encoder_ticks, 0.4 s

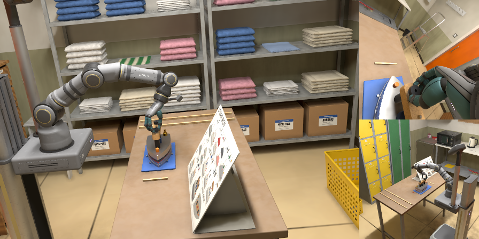R joints 7 50 19 59 -31 107 155, 503 -41 156, 0 0 -100, -82 -57 0, 18, tips 13 22 104, 20 54 106, 5 52 105. Torso joints 577. Base. Camera 641 -1437 728, -2 93 -36, 100 -1 -9
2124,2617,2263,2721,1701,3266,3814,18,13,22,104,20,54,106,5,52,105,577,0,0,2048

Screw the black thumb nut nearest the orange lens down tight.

2122,2623,2263,2707,1705,3272,3819,21,13,20,104,20,55,106,5,54,106,577,0,0,2048
